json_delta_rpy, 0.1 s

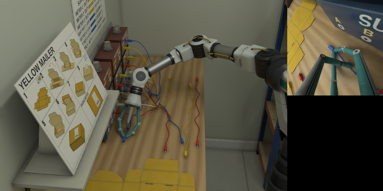R 682 -322 9, 40 50 -77, -20 -77 -60, 32, tips 0 53 154, 7 -1 198, -6 -3 197. Base. Camera 891 945 1038, -20 -82 -53, -97 25 -3

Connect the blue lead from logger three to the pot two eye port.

{"arm": {"position": {"x": -1.1, "y": 0.7, "z": 11.1}, "rotation": {"roll": 0.0, "pitch": 0.0, "yaw": -0.2}, "grip": 0.21}}
